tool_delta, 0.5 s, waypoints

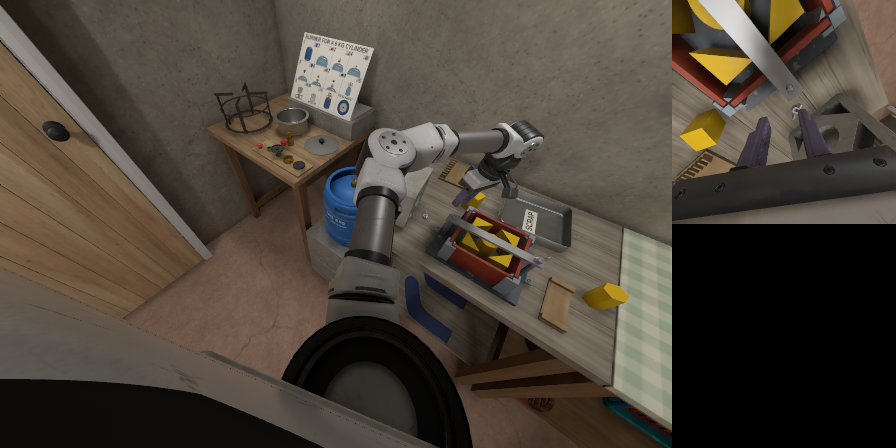R 393 506 491, -14 99 8, -91 -9 -41, 34. Base. Camera 1432, 0 79 62, 100 0 0

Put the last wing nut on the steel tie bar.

R445515589500493517500 B500500500
